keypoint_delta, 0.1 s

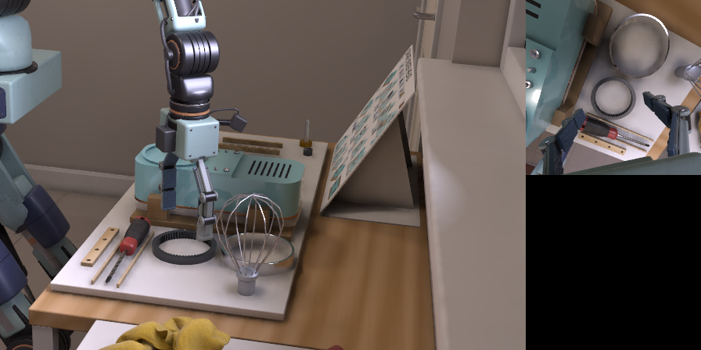R -92 573 1284, 0 100 1, 52 1 -85, 120. Base. Camera 1366, 2 35 93, 100 -6 0

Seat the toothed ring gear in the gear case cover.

R500507501500500500501500500
